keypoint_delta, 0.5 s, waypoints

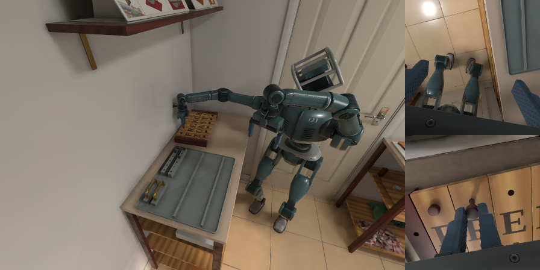R -150 770 1154, 0 100 0, 24 0 97, 16. L 254 495 616, 0 100 0, -72 0 69, 110. Base. Camera 854, -1 60 80, 100 1 0

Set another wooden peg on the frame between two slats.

R500518500504501515496501484 L500500500 B500500500
